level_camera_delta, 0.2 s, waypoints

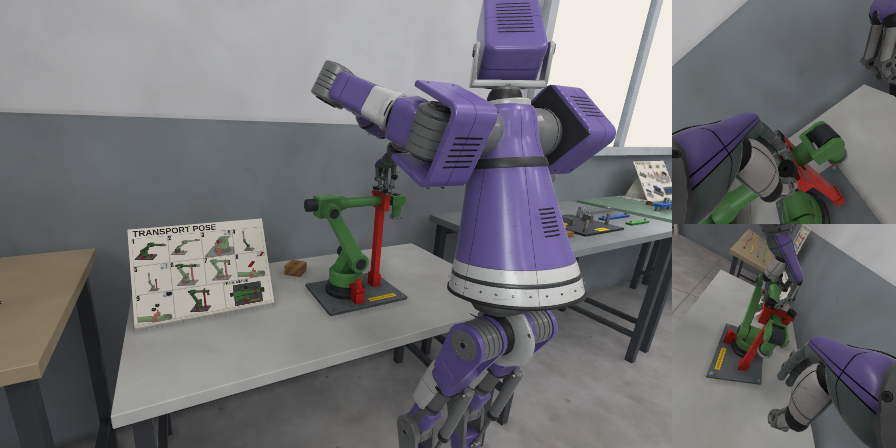R 385 220 1301, 4 100 1, -100 4 -1, 41, tips 15 19 124, 24 75 125, 6 75 126, -10 40 66. L 186 221 1189, 0 100 -1, 41 -1 -91, 20, tips 15 -29 124, 24 -64 126, 6 -64 125, -10 -40 61. Base. Camera 614, 1 29 96, 100 -4 0

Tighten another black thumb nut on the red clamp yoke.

R500500500500500500501t500500500m500500500r500500499 L499500500500557499485t500483495i498511497m500508497r500500498 B500500500
